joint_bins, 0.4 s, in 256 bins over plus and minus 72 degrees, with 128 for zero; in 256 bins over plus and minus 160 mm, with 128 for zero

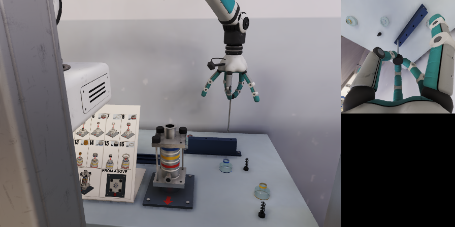R joints 36 59 64 0 57 -18, 618 -405 262, 1 0 -100, 95 -31 1, 19, tips 0 -17 145, 95 -31 142, 10 14 146, -11 14 146, -96 -31 142. Torso joints 936. Base. Camera -326 -287 520, 94 11 -34, 11 -99 -1

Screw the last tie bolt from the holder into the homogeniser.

130 100 170 129 115 207 6 128 128 128 126 129 129 128 128 128 128 128 128 131 129 129 128 128 128 128
